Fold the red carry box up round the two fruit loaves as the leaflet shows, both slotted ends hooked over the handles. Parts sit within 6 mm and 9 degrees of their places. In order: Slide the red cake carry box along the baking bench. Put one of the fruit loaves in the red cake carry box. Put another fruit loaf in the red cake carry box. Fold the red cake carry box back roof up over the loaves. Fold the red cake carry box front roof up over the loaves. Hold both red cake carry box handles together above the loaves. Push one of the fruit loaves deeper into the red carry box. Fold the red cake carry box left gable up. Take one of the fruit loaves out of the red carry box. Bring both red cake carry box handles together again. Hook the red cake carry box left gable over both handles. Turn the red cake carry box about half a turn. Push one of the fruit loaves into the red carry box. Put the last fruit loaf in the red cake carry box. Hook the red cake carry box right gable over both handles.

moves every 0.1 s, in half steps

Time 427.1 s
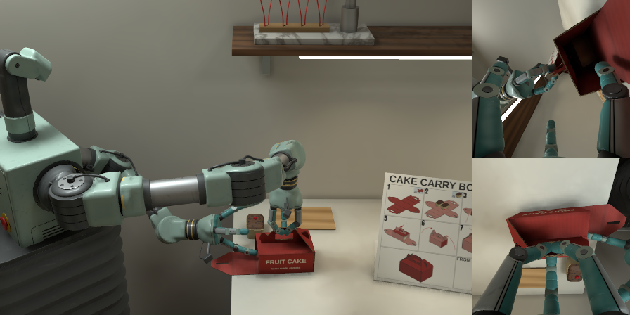C529 R534748591500600500416500554002t500493646i507503644m490506646e502672529 L509750596598488484512599498142t500583647i571459647m429459646e403729648

hold
hold
hold
hold
hold
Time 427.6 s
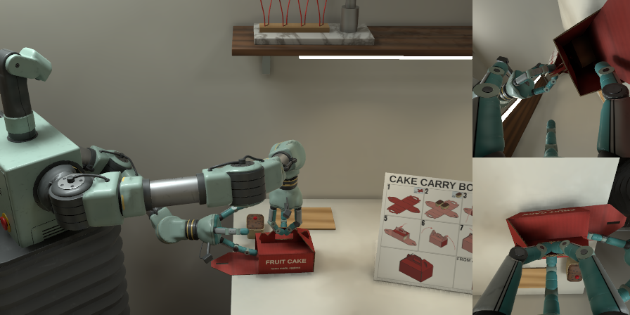C529 R534748591500600500416500554002t500493646i507503644m490506646e502672529 L509750596598488484512599498142t500583647i571459647m429459646e403729648

hold
Ri496498498m507495496
hold
hold
hold
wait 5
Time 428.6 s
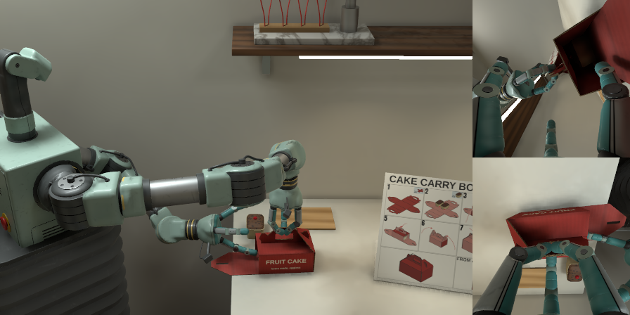C529 R534748591500600500416500554002t500493646i508503644m490506646e502672529 L509750596598488484512599498142t500583647i571459647m429459646e403729648

hold
hold
hold
hold
L500498500
L504500498500498500500
